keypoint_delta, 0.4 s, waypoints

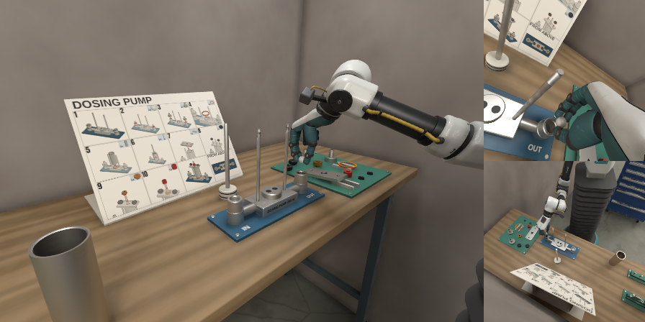R 160 206 619, 0 100 0, -50 0 87, 12, tips 15 32 125, 25 59 126, 6 60 125, -10 43 57, -22 41 53. Base. Camera 1133, 0 33 95, 100 1 0

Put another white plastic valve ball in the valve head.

R500525500495499510507499489t501508498i498496498m500497499r500500500l500500500 B500500500
